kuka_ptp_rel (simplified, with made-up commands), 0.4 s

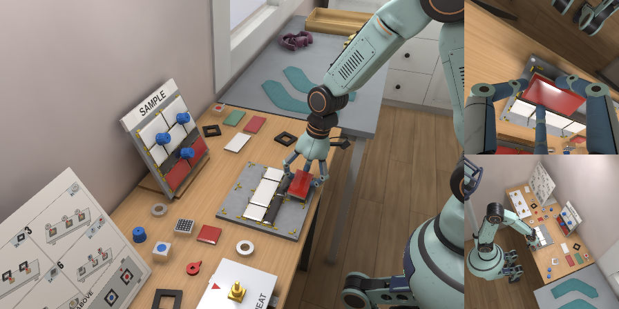R joints 15 10 131 17 24 -120, 342 -80 41, 12 4 -99, -1 100 4, 51, tips 0 -32 142, 31 15 143, -31 16 142. Torso joints 172. Base. Camera 213 735 732, 31 -73 -61, -92 -39 -1

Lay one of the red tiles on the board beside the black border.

PTP_REL {A1 0.24, A2 1.53, A3 1.03, A4 4.02, A5 -3.03, A6 -4.32}
GRIP(36.0)
